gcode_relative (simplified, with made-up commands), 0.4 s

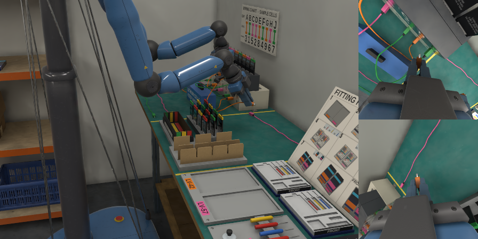R 609 -145 117, 55 5 -84, -59 -69 -42, 12. L 616 107 166, 23 10 -97, 51 -86 3, 12. Base. Camera -121 -1540 622, 28 89 -35, 95 -30 -1

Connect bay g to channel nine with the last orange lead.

T1 G91 G1 X-14.0 Y91.9 Z3.6 A5.4 B-6.9 C13.7 S0.0
T2 G91 G1 X11.8 Y53.0 Z-9.8 A-0.2 B2.6 C-14.8 S0.0
